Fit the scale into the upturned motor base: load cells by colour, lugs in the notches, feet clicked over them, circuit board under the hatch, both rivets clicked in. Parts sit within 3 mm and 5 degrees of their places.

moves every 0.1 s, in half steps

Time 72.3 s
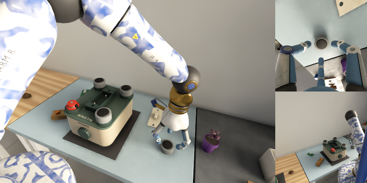C535 R532609330500600500597500526063t500461646i534520647m466519647e465502319

R498500500
hold
R500502500
R500516500
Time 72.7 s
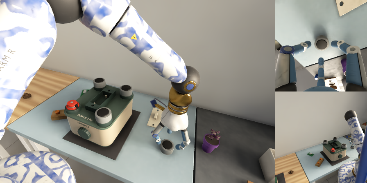C535 R532610330500600500597500526063t500461646i534520647m466519647e465502319

R500532502
R500538502
R500534500
R500524500
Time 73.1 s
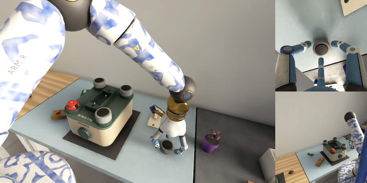C535 R532617330500600500597500526063t500461646i534520647m466519647e468505321

R500516500t500503500i497499500m503499500
R500510500t500508500i493496500m508496500
R500504500t500502499i497498499m503498499
Rt500510497i487492496m513492496
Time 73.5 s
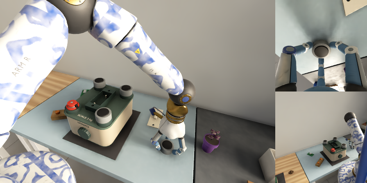C535 R532619330500600500597500525052t500466646i530517646m471517646e469506322

R500500500t500504500i497498500m503498500
Rt500498501i500501501m500501501
Rt500507498i488494496m512494496
R500498500t500517494i476486489m524486489
